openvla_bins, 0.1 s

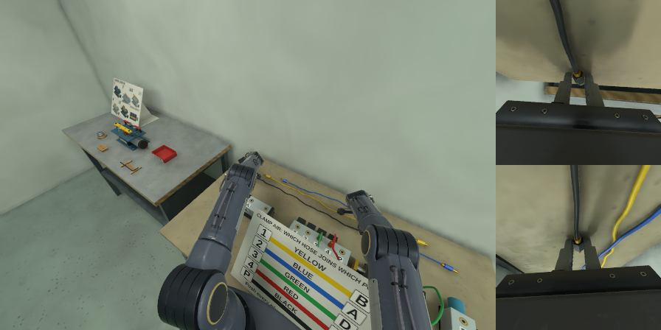R 538 301 822, 52 74 43, 43 -66 62, 16. L -51 20 1129, -38 19 90, -76 49 -43, 20. Base. Camera 795, 0 -74 -68

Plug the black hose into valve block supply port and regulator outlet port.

128 128 128 128 128 128 0 128 128 128 128 128 128 0 128 128 128
